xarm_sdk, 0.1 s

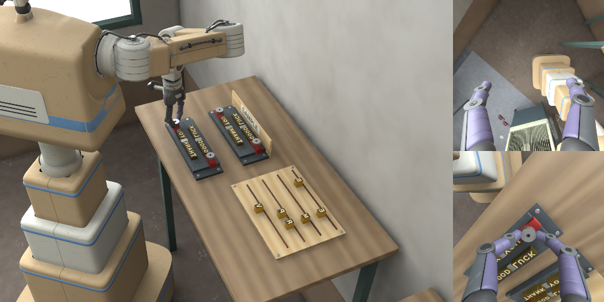R 287 -269 42, 0 0 -100, 100 -10 0, 20, tips 0 -19 146, 0 18 146. L 347 298 276, 0 0 -100, 0 -100 0, 126, tips 0 75 146, 0 -74 147. Base. Camera -1051 -837 1239, 70 21 -68, 28 -96 0
right.set_servo_cartesian([286.8, -268.6, 42.1, 179.8, -0.1, 84.3])
right.set_gripper_position(136)
right.move_thumb(0.0, -19.0, 145.9)
right.move_index(0.0, 17.7, 146.1)
left.set_servo_cartesian([346.7, 298.4, 275.6, -180.0, 0.1, 0.0])
left.set_gripper_position(850)
left.move_thumb(0.0, 74.6, 146.0)
left.move_index(0.0, -74.0, 146.6)
base.move(0.0, 0.0, 0.0)

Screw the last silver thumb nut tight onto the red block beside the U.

right.set_servo_cartesian([287.5, -268.0, 42.7, 179.8, -0.1, 90.8])
right.set_gripper_position(152)
right.move_thumb(0.0, -21.0, 145.9)
right.move_index(0.0, 19.8, 146.1)
left.set_servo_cartesian([346.7, 298.4, 275.7, -180.0, 0.1, 0.0])
base.move(0.0, 0.1, 0.0)
